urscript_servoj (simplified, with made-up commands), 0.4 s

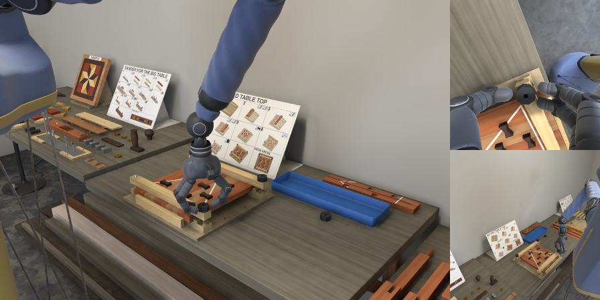R joints 33 95 -89 129 -39 -28 -17, 258 -558 88, 0 0 -100, -61 79 0, 42, tips 0 -33 158, 15 32 160, -15 32 160. Torso joints 895. Base. Camera -776 -992 724, 88 31 -37, 32 -95 -2
servoj([0.5798, 1.6559, -1.5599, 2.2482, -0.6822, -0.4926, -0.2917])
rq_move(184)
set_thumb([0.000, -0.033, 0.158])
set_index([0.015, 0.032, 0.160])
set_middle([-0.015, 0.032, 0.160])
set_torso([0.895])
set_base([0.000, 0.000, 0.0000])

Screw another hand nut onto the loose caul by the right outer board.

servoj([0.5455, 1.6542, -1.5276, 2.2506, -0.6766, -0.5015, -1.0273])
set_index([0.015, 0.031, 0.160])
set_middle([-0.015, 0.033, 0.160])
